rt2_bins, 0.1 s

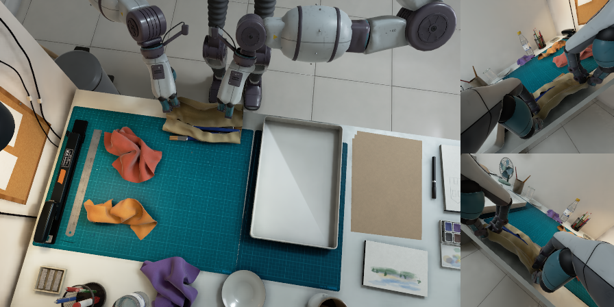R 472 -158 44, 2 9 -100, 98 20 4, 0, tips 21 51 151, 30 69 154, 6 69 154. L 466 12 47, 3 -7 -100, -99 11 -3, 0, tips 22 -50 151, 29 -69 154, 6 -69 153. Base. Camera 924 78 1038, -29 -3 -96, -14 99 1

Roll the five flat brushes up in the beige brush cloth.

0 129 128 126 127 129 128 254 128 128 128 128 128 128 128 128 128 128 128 128 128 128 128 255 128 128 128 128 128 128 128 128 128 128 128 128
